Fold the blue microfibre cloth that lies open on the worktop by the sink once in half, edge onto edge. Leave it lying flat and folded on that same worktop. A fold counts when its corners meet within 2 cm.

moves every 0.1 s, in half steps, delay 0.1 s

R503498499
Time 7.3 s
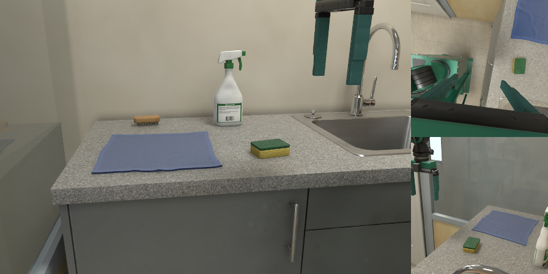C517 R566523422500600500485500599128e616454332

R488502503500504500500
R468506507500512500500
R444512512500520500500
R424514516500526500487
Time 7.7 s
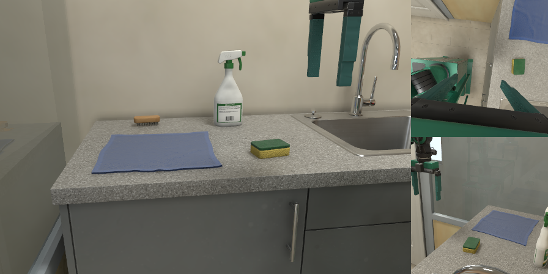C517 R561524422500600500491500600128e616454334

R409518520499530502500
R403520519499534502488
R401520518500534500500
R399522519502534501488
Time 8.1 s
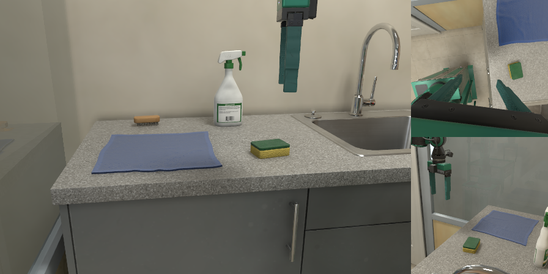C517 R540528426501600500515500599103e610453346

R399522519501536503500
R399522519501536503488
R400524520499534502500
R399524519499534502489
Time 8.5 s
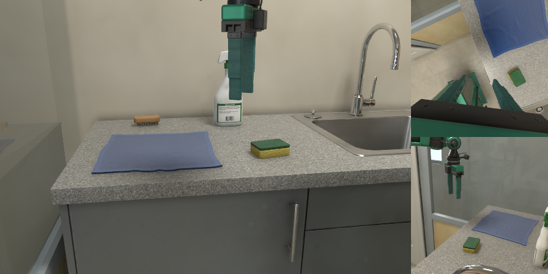C517 R518533430501600500540499592079e595454357

R402526521499536502500
R402526521501536503488
R400528520501534503500
R401528518501534503488
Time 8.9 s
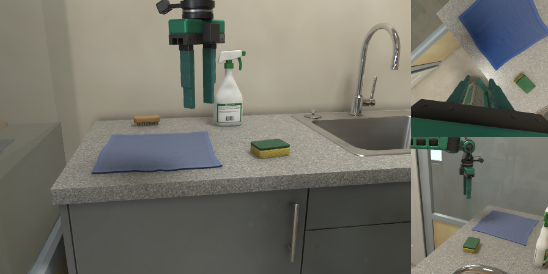C517 R495539435501600500563499578056e579458369

R403528519499534502500
R401532518499536502492
R405534520501534503500
R403534519501534503500
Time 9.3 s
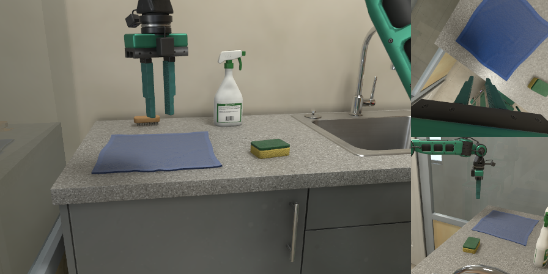C517 R474546439501600499581500558036e562466380

R403540519502534501500
R407542516502534501500
R409546515501534503500
R410552518499536502500
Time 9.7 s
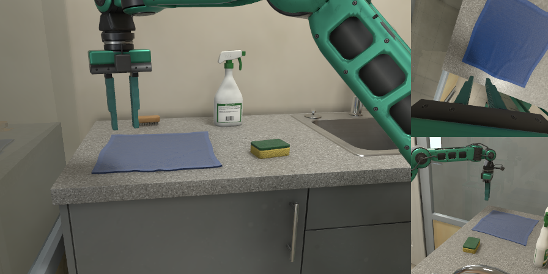C517 R452554443500600500594500535036e543479387

R422556517500532500500
R434562514502526501500
R452560509501516503500
R471554506
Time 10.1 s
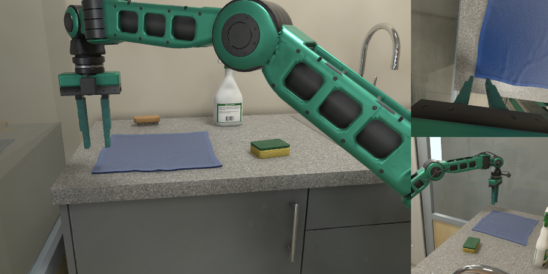C517 R435568446501600500599500514036e525499393

R488540503
R497524501
R504510502
hold
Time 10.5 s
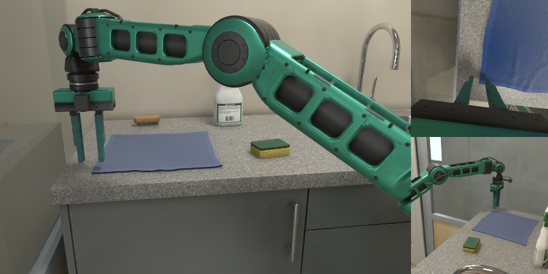C517 R431576447500600500599500513036e521505394

hold
hold
hold
hold
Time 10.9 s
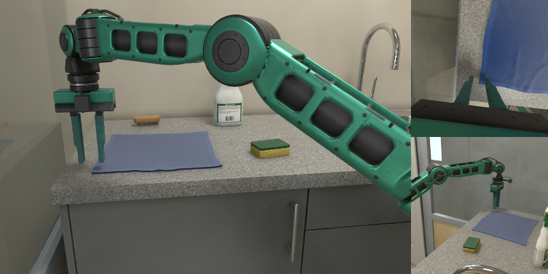C517 R431576447500600500599500513036e522505395

R507498499
hold
hold
hold
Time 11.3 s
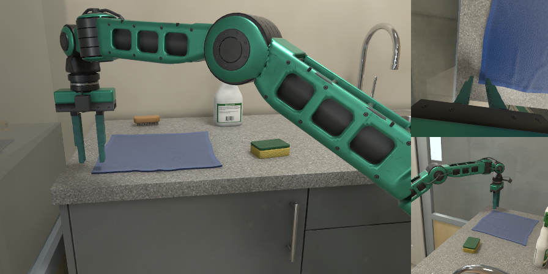C517 R432576447500600500599500513036e522504394

hold
R508516497
R512530497
R510528498501500498500
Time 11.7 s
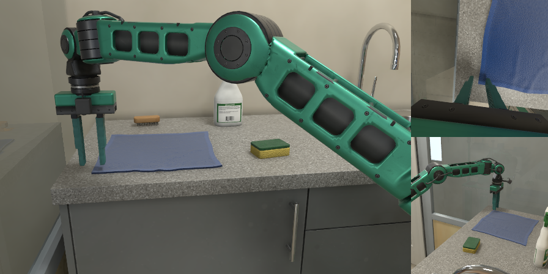C517 R432578446500600500599500513036e522504394

R507520499501500498491
R505512498
R508504502499500502480
R510504502
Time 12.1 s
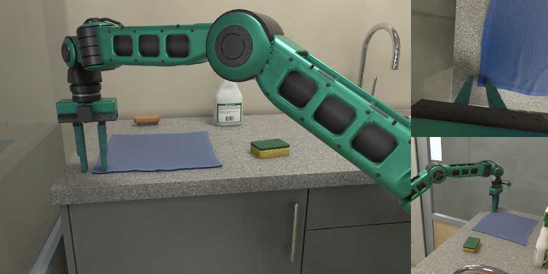C517 R433582446501600500599499513029e523503394

R513504501500500500492
R515504500
R515504500500502500495
R517504501
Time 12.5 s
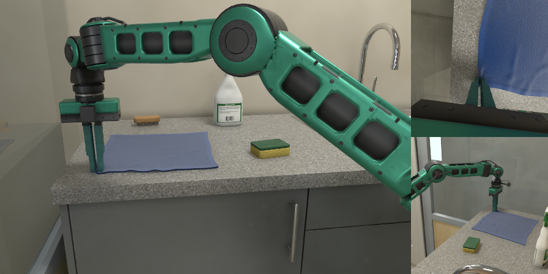C517 R435581446500600501599499513004e524502394

R517504501
R513504501
hold
hold
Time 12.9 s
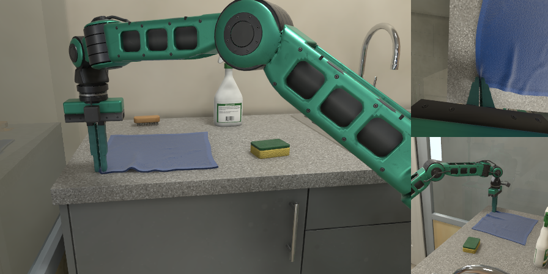C517 R437581447500600500599500512004e526499394

R508484502
R513460501499500502500
R520436500498500508500
R526424501498500514500
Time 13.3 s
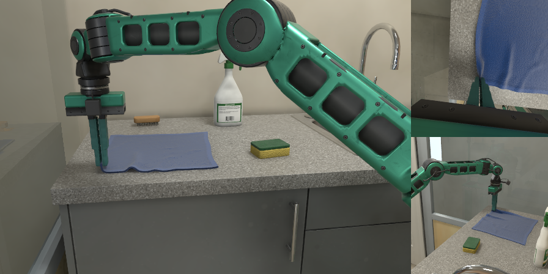C517 R438576447499600500599501513004e527498394

R540418505497500521500
R552422506496500522500
R567428507496502522500
R576440507497502521500
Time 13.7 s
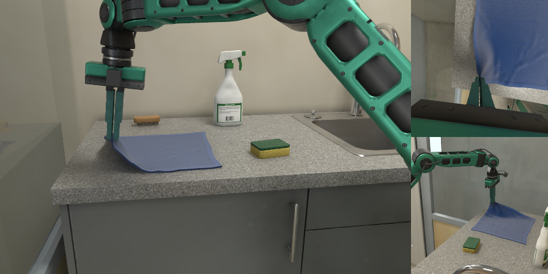C517 R447560448485599499598515512004e544483396

R584452510497500521500
R586466509495500520500e594462506
R591480509495500520500e588464495
R593490508494500522500e583470488
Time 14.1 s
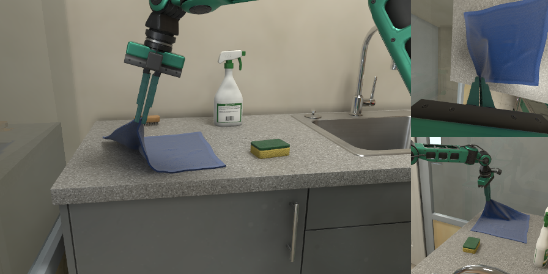C517 R464551449471596498595529511004e571470397

R594506511494500522500e576478489
R592518510496500522500
R591532509497500521500
R582540509495500520500
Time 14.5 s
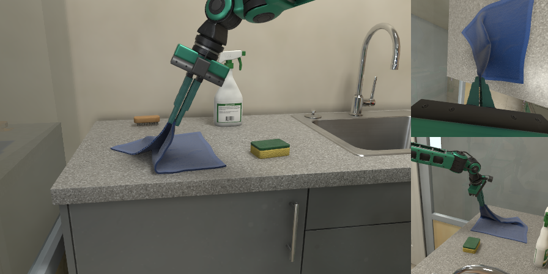C517 R484553451455589496589545510004e592462391

R571550509496500518500
R561554506498500519500
R545552503499500513500
R533544504
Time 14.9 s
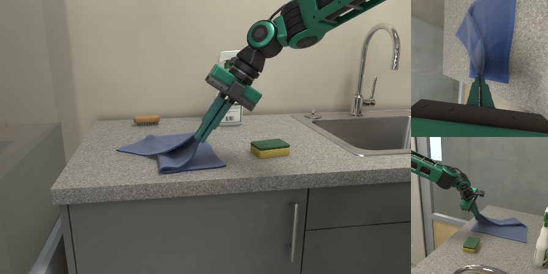C517 R498565452444582494582557509004e601461389

R521532503
R510516502
R506506501
hold
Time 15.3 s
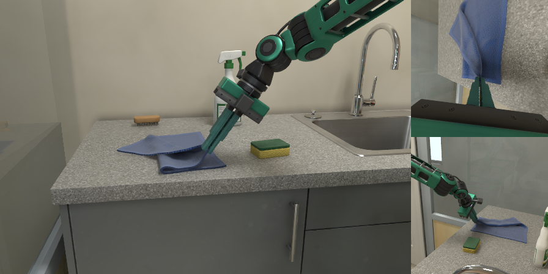C517 R501571452443582494582557509004e602462391

hold
R502498501
hold
hold
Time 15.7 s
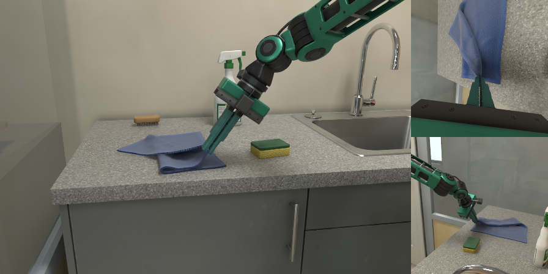C517 R502571452444582494582557509004e602462391

R517500506
R533504511
R539514511
R535524510
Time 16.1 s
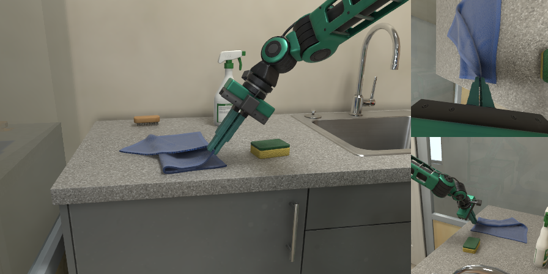C517 R506572454443582494582557509004e603461391

R524524509
R514518504499500502520
Re496508518
R504498502500500500500
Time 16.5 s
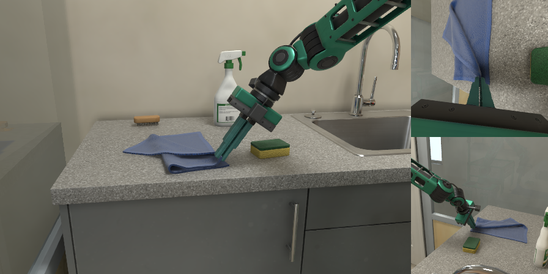C517 R510577455443582494581557509004e604462393

hold
hold
hold
hold
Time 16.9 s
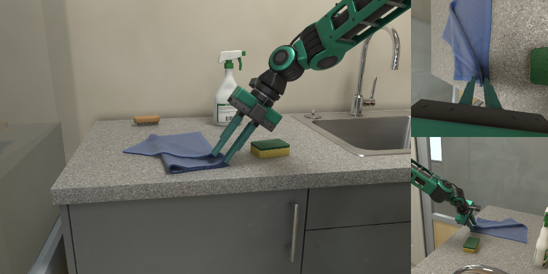C517 R510576455443582494582557509024e605463394

hold
R507478503500500500504
R507458510500498500509
R490452517503492497500
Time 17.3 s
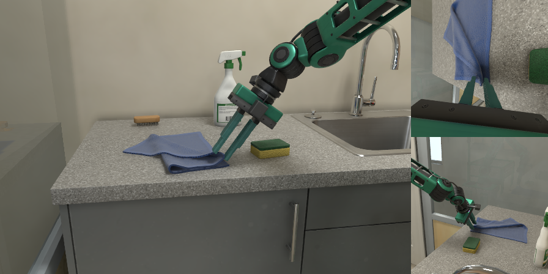C517 R510573456443582494582557509024e605462393

R469456523508486493513
R454464523514480489500
R449472525516474485503
R443478524516472485500
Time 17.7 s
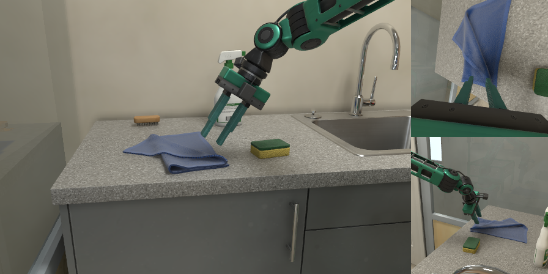C517 R503565460450586494583550523040e602463394

R443482522517474486500
R442486521517474486500
R441488523517474486500
R441492523517474486500
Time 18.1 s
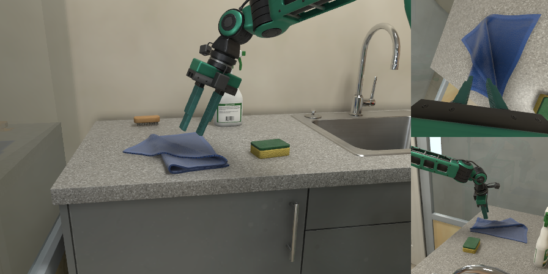C517 R490562465461592495581537546040e591466399

R442494521517472486500
R441496523517472486500
R441498523517474486500
R440500521518474484500
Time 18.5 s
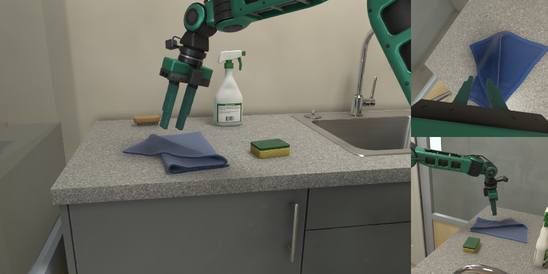C517 R477561470472596499572522566040e576472403

R440504521518472484500
R441506519517472486500
R444508520517474486500
R440512521517474486500
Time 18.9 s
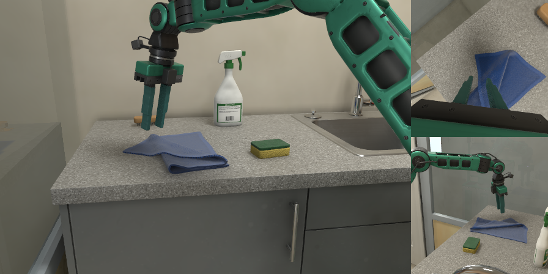C517 R463562475482598507558505581040e557479403

R442518520517474486500
R450522517517476486500
R457526513517478488500
R465532513512484492500
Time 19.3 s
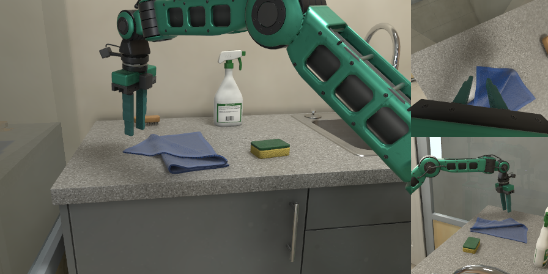C517 R451566479491598516541489590040e539491401

R477534511505492498500
R490528508
R499518502500500500500
R503506499
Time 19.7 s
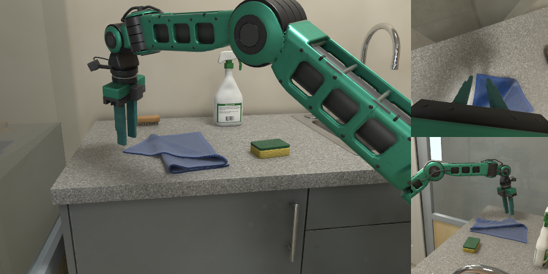C517 R446573481493598520536484592040e532497401

hold
hold
R506524501499496502500
R507544503499492502500
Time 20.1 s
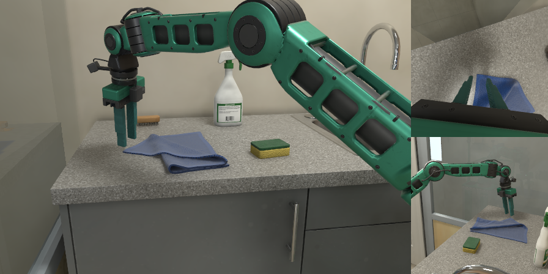C517 R446574480493598520535484592040e532498401

R507540503
R506522501500498500490
R504510500
R505510503500500500478
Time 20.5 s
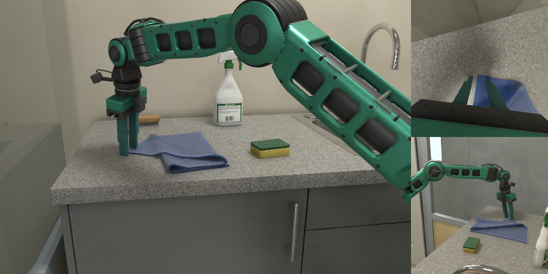C517 R446581481491598519532485593040e532497401

R506510507
R509508513501500498476
R509504518
R509502518502500501495
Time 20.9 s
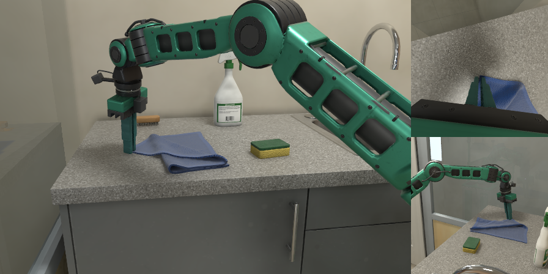C517 R447581482492598519532485594008e533498402

R508500517
R507504514
R506504507
hold
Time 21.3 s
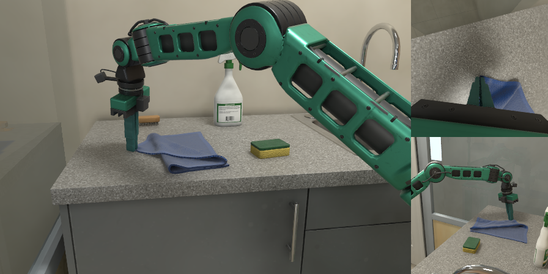C517 R448581485491598519532484593003e533499404

R504504502
hold
R504500502
R505484503
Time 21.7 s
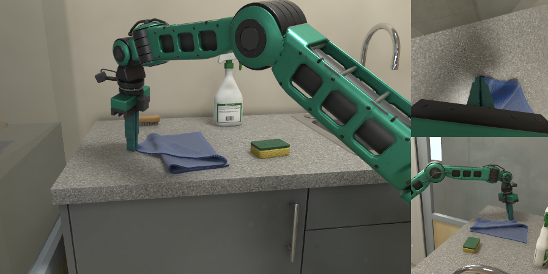C517 R448581485491598519532484593003e533499404

R508464506497504501500
R514448509492512507500
R520442514490520513500
R526438521487524514500
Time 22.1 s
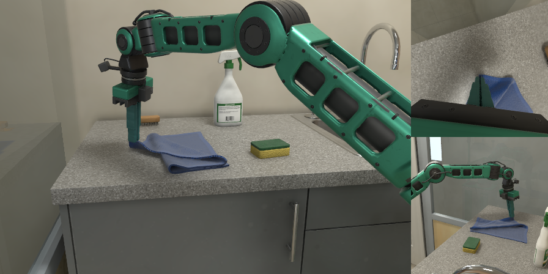C517 R449573487489598517538489592003e535498406

R530442525486526516500
R539450531485526517500
R543452535485526517500
R547462542483528517500
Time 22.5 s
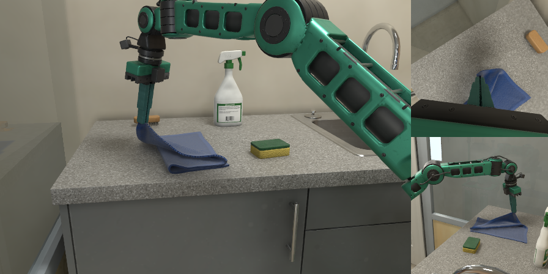C517 R455562492481598511554501584003e545496413

R549470542483528517500
R553478547483526517500
R551484546485526517500
R555494548485528517500
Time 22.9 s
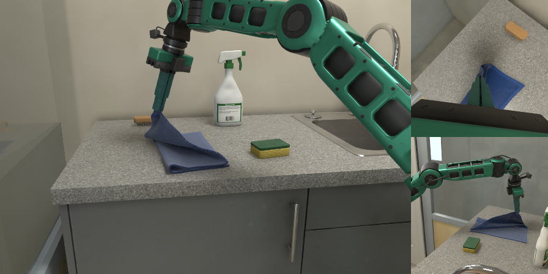C517 R466555502469595504570520568002e556496423

R551500546486526516500
R552508549484526515500
R551516546485526517500
R551524548485528517500
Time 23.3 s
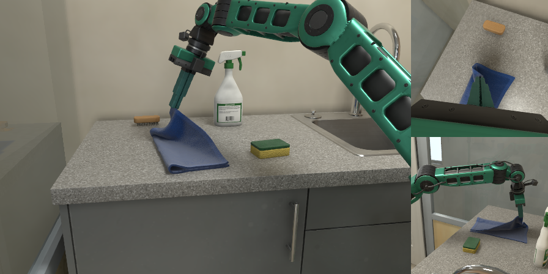C517 R477556513459591501579536550002e569497430

R544528543485526517500
R540538538486526516500
R536538532487524514500
R525542527491516509500
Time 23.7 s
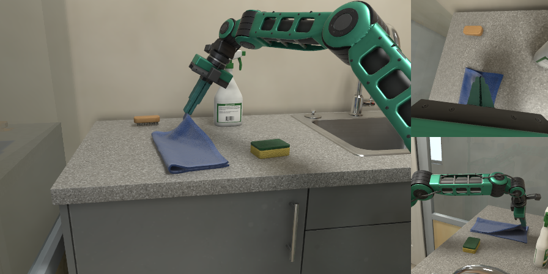C517 R486563522448585501582550529002e584500437

R518536519496508505500
R512530512
R508516506
hold
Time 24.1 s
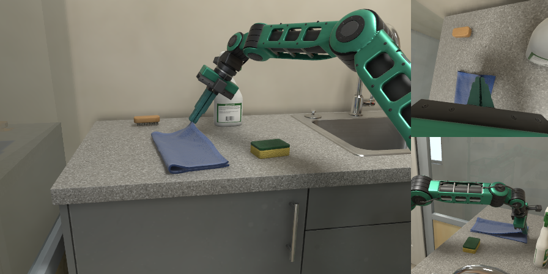C517 R490571525445584501582553523002e589504441

hold
hold
R502500501
R504500502
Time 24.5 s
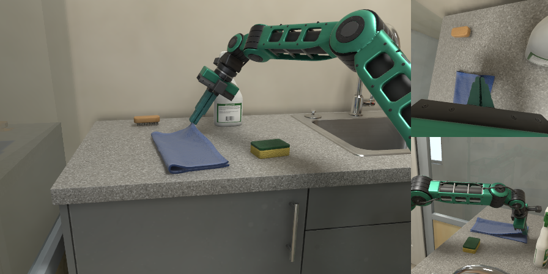C517 R490571526446584501582553523002e589504441

R520500505
R537502511
R546512515
R542522513
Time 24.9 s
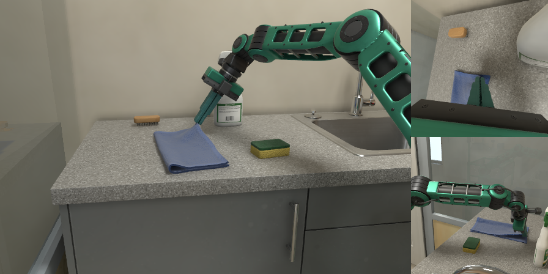C517 R495572527445584501582553523002e592504442

R533524509
R518520504500500500522
hold
hold
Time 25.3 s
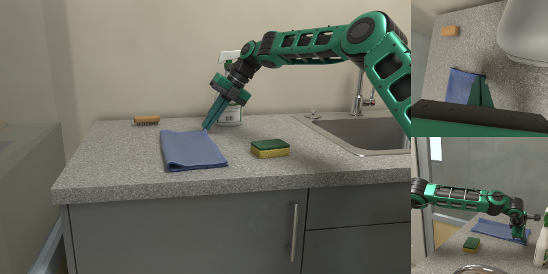C517 R500577529445584501582553523002e596505443

hold
hold
hold
hold
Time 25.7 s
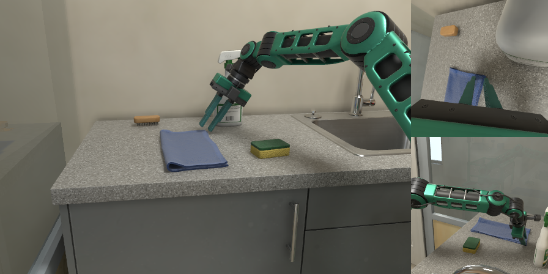C517 R500577529446584501582553523024e596505443

R512482499
R524464496500500500511
R536446488
R539440478499500502533
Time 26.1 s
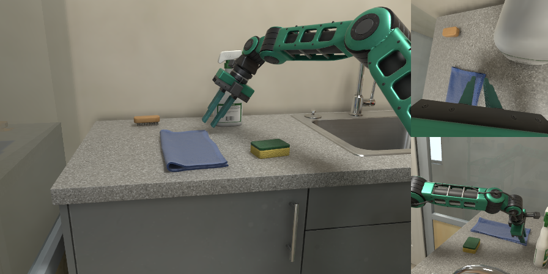C517 R503572528446584501582553523024e598503442

R544434467
R543434460500500500516
R537440458
R530452459498498499508
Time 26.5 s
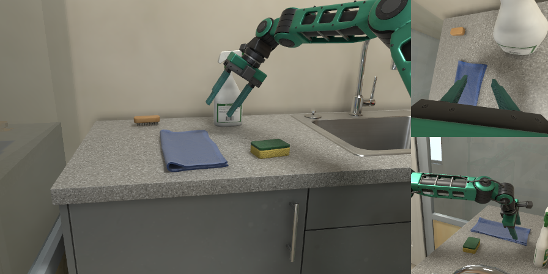C517 R512558521445584502582553523072e606493434

R522466466
R515476476
R509488486500500500500
hold
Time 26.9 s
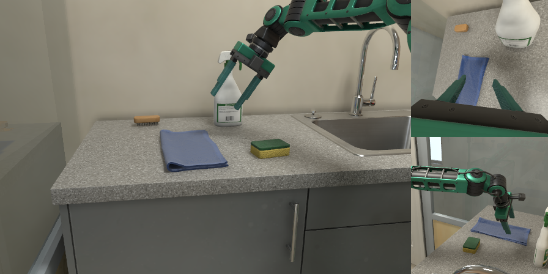C517 R516552514446584501582553523080e612486428

hold
hold
hold
hold
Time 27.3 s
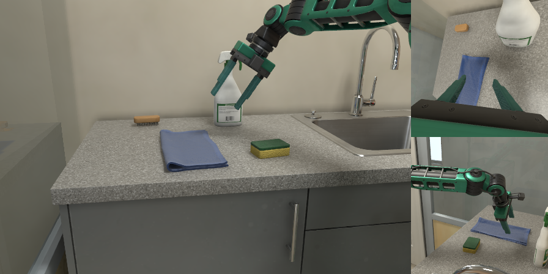C517 R515552514446584501582553523080e612486427

hold
hold
hold
hold
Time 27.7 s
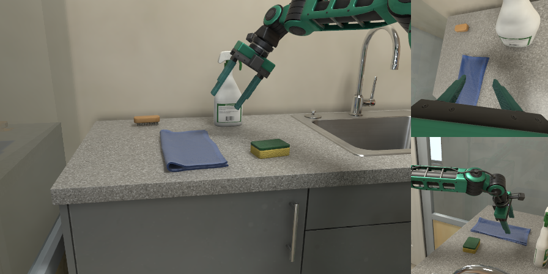C517 R515552514446584501582553523080e612486427

hold
hold
hold
hold
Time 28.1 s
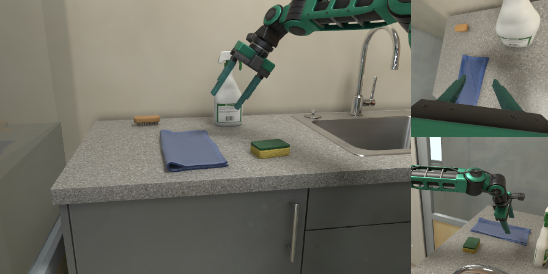C517 R515552514446584501582553523080e612486427

hold
hold
hold
hold
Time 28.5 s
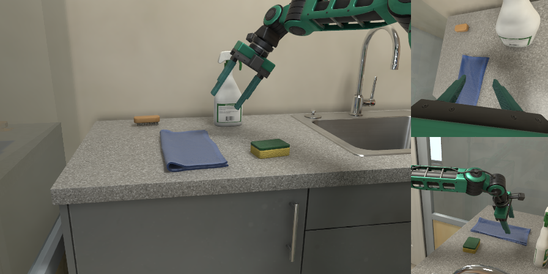C517 R515552514446584501582553523080e612486427

done
